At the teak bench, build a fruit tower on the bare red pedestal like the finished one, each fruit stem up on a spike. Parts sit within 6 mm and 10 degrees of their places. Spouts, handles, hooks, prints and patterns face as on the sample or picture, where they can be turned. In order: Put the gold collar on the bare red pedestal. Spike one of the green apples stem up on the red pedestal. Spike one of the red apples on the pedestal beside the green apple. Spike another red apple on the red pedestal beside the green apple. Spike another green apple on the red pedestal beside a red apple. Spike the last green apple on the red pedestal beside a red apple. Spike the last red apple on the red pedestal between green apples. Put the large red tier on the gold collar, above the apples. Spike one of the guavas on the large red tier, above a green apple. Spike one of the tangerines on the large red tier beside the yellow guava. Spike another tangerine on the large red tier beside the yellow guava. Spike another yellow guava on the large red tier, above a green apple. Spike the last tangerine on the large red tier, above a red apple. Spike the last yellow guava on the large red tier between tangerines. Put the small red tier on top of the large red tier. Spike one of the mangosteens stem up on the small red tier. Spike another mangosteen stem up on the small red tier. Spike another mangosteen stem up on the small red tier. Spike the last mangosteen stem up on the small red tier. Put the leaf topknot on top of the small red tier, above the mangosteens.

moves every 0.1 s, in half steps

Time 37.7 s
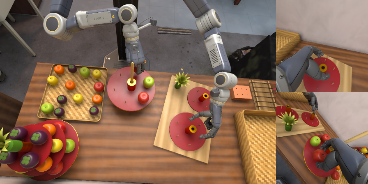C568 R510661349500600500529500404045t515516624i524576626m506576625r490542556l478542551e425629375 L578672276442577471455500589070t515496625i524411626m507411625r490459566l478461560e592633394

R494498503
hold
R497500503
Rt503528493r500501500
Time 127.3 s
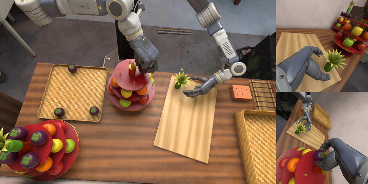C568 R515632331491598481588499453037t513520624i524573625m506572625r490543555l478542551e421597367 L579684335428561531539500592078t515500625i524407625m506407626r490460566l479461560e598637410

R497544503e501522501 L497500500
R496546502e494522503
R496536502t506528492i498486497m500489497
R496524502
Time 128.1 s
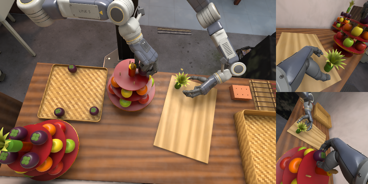C568 R515636331491598481588499453037t513520624i524573625m506571624r490543555l478542551e420600367 L579684335427561531539500592078t515500625i524407625m506407626r490460566l479461560e598637410

R496494502t501499500i499501500m500501500
R496470502t501498500i499502500m500502500 L499498501
R494444500t500497500i499503500m500503500
R487426499501500499500t500496500i500504500m500504500
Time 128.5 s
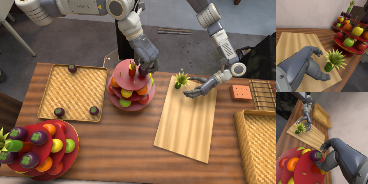C568 R514628330490598482588500453043t514517624i523576625m506574624r490543555l478542551e421597367 L579685334427561531539500592078t515500625i524407625m506407626r490460566l479461560e598637410

R474424493t500489500i500512500m500512500r500498504l500498504e490464499
R448448477504500498500t501484501i501517501m500517501l500499503e469478504
R425478464506500497500t501487500i501513500r500498507l501498506e451502512
R413510459506500497500m500508500r500500504e444522517
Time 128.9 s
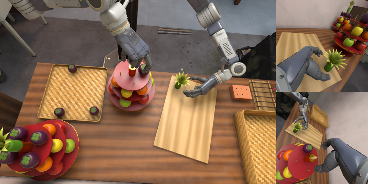C568 R502620324492599485588500453075t515502624i524592625m506591625r490541561l478540555e414593368 L579685335427561531539500592078t515500625i524407625m506407626r490460566l479461560e598637410

R412532457506500497500r500500503l500500503
R417546460506500497500r500500502l500500502
R423558462506500497500r500500502l500500502
R429570465506500497500m500501500r500500502
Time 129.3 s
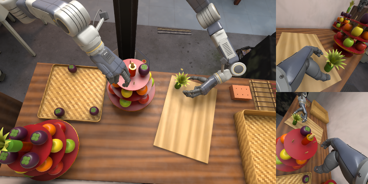C568 R486629316494599489588500453077t515501624i524592625m506592625r490541564l478540558e403602373 L579684335428561531539500592078t515500625i524407625m506407626r490460566l479461560e598638410

R433576469506500497500e470542524
R436578472504500498500r500499501e477540522
R439580472504502498500r500499501l501499501e487546520
R441584473506502497500e494548519
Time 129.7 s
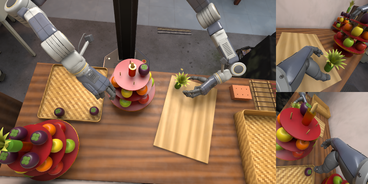C568 R471649309496600494588500452077t515501624i524592625m506593625r490540566l479539559e398612378 L579684335427561531539500592078t515500625i524407625m506407626r490460566l479461560e598638410

R444584473506500497500e498542517
R447586476506500497500e503540514
R451586477e508534510
R455582478503500497500
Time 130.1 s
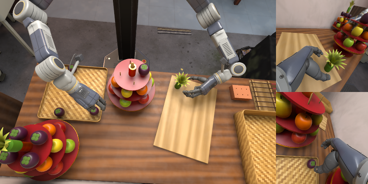C568 R459668303499600498588500452077t515501624i524592625m506593625r490540566l479539560e398621382 L579684335427561531539500592078t515500625i524407625m506407626r490460566l479461560e598638410

R461574483504500498500
R474558490504500498500
R486538495
R494518500
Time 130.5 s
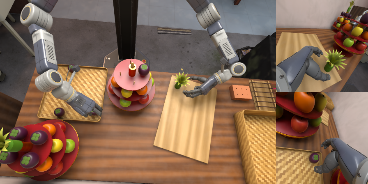C568 R455680301500600500588500453077t515501624i524592625m506593625r490540566l479539560e402626382 L579684335427561531539500592078t515500625i524407625m506407626r490460566l479461560e598638410

R497504503
hold
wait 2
R499498501
R499512501t500511500i500490500m500491500
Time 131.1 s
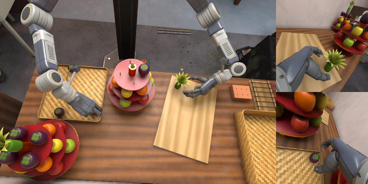C568 R454680301500600500588500452077t515501624i524592625m506593625r490540566l479539560e402627382 L579684335427561531539500592078t515500625i524407625m506407626r490460566l479461560e598638410

R500540500t500514500i500487500m500488500
R500554500t500513500i500487500m500488500
R499550501t500512500i500488500m500488500
R499534501t500510500i500488500m500488500
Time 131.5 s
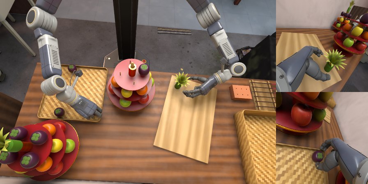C568 R455690300500600500588500452048t515515624i524577625m506579625r490540566l479539560e405630383 L579684335427561531539500592078t515500625i524407625m506407626r490460566l479461560e598638410

R499516501t500509500i500488500m500488500
R500506503t500501500i500499500m501500500
Rt502512498i499496499m500499499r500500498l500501498
Rt503524495i498492498m500494497r500500497l500500497
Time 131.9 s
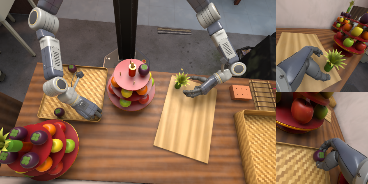C568 R455692300500600500588500452040t514518624i524573625m506573625r490540565l479539559e406631382 L579684335427561531539500592078t515500625i524407625m506407626r490460566l479461560e598637410

R497504503t503525493i498488497m499491496l501500497
R497488503t503527493i498484496m500487496r500500497l501500497e494490497
R499460504i498483496r500500497e484480496
R506426503500498500500t502522495i499485497m500489498l500500498e483470492
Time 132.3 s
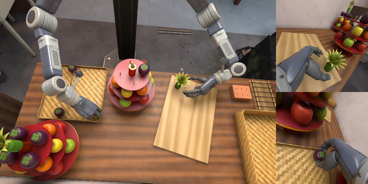C568 R455689300500600500588500452037t515521624i524573625m506571624r491540562l479539556e405629382 L579685335427561531539500592078t515500625i524407625m506407626r490460566l479461560e598637410

R514402505500496500500t502518496i499488498m500493498r500500497l500500498e485462487
R530394506500494500500t502521495i499487498m500492498l500500498e493456480
R546398506500494500500t502524494i498486497m500490497r500501497l500501498e506454476
R557404506500494500500t502527492i498484496m500489496l500501498e517456472
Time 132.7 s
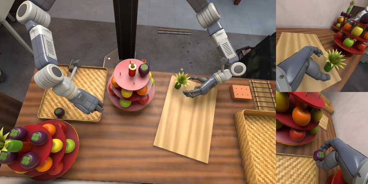C568 R461667301500600500590500456037t515520624i524573626m506571625r491540559l479540553e402620379 L579684335427561531539500592078t515500625i524407625m506407626r490460566l479461560e598638410

R564408507500494500500e526458472
R565412508501494499500r499501499l500501499e530452470
R567412513501492499500l500501499
R567416515500492500500
